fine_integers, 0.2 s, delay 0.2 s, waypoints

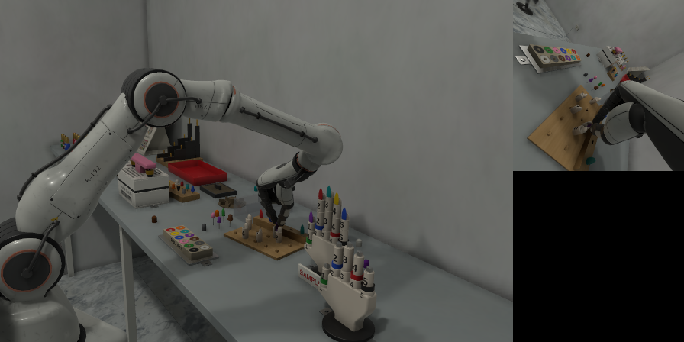R 680 -159 66, 27 6 -96, 14 98 10, 0, tips 22 57 176, 23 76 178, 9 64 89, -14 60 80, -31 59 72. Base. Camera -328 -705 508, 82 50 -26, 53 -85 2
68047,-15876,6569,2257,28640,1124,0,2171,5663,17629,2329,7594,17761,919,6412,8901,-1407,6042,7985,-3121,5927,7228,0,0,0

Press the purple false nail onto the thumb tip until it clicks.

68040,-15875,6272,2333,28683,906,0,2257,6387,17410,2431,6893,17524,914,6401,8870,-1469,5999,8037,-3068,5926,7216,-12,31,0
